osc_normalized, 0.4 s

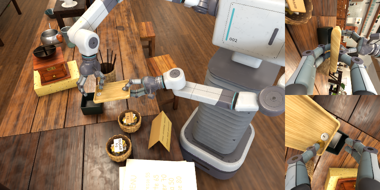R 621 -512 926, 21 4 -98, 94 -29 19, 66, tips 0 -42 145, 12 40 147, -12 40 147. L 531 -384 919, 57 -78 -26, 16 -21 97, 0, tips 0 9 145, 12 -8 146, -12 -8 146. Camera 1017 95 1592, -54 -43 -72, -59 81 -4

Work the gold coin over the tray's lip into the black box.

[-0.030, -0.016, 0.039, -0.042, 0.053, -0.402, -0.03, 0.000, 0.000, 0.000, 0.000, 0.000, 0.000, 0.000, 0.000, 0.000, 0.000, 0.000, 0.000, 0.000, 0.000, 0.000, 1.00, 0.000, 0.000, 0.000, 0.000, 0.000, 0.000, 0.000, 0.000, 0.000]
